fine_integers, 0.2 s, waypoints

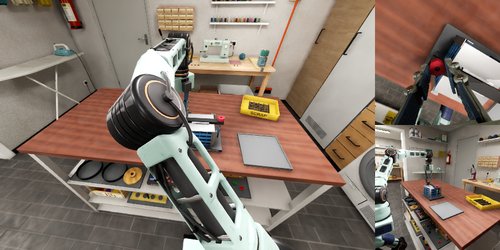R 520 227 152, 0 0 -100, 70 -71 0, 30. Base. Head 6 40. Camera 3 144 521, 76 8 -64, 11 -99 0
51995,22708,15158,-29040,-11903,-33,2969,0,0,0,1061,6987

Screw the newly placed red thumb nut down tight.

52115,22704,14771,-30252,-8318,35,2059,-5,2,1,1036,6980
